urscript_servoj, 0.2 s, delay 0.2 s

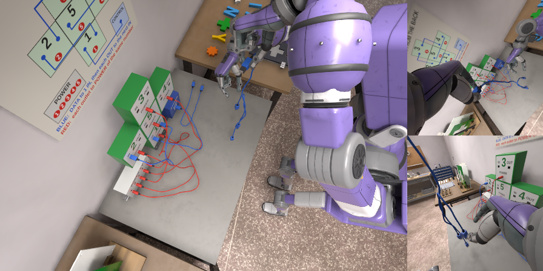R joints 81 48 -41 93 111 -78 5, 480 -122 306, -47 49 -74, 72 70 0, 18, tips 15 23 124, 15 70 126, 7 44 74, -10 41 66. L joints 163 5 -82 62 97 -110 28, 450 -6 635, -4 38 -93, -92 35 18, 2, tips 14 -36 124, 16 -61 125, 7 -45 63, -11 -43 55. Torso joints 442. Base. Camera 445 364 1094, 11 -34 -93, -96 -28 -1
servoj([1.4124, 0.8450, -0.7135, 1.6254, 1.9341, -1.3596, 0.0945]) # right
rq_move(206) # right
set_thumb([0.015, 0.023, 0.124]) # right
set_index([0.015, 0.070, 0.126]) # right
set_middle([0.007, 0.044, 0.074]) # right
set_ring([-0.010, 0.041, 0.066]) # right
servoj([2.8395, 0.0885, -1.4310, 1.0758, 1.6939, -1.9235, 0.4864]) # left
rq_move(249) # left
set_thumb([0.014, -0.036, 0.124]) # left
set_index([0.016, -0.061, 0.125]) # left
set_middle([0.007, -0.045, 0.063]) # left
set_ring([-0.011, -0.043, 0.055]) # left
set_torso([0.442])
set_base([0.000, 0.000, 0.0000])

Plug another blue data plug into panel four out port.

rq_move(255) # left
set_thumb([0.015, -0.045, 0.121]) # left
set_index([0.018, -0.051, 0.122]) # left
set_ring([-0.011, -0.042, 0.056]) # left
set_base([0.000, 0.000, 0.0002])
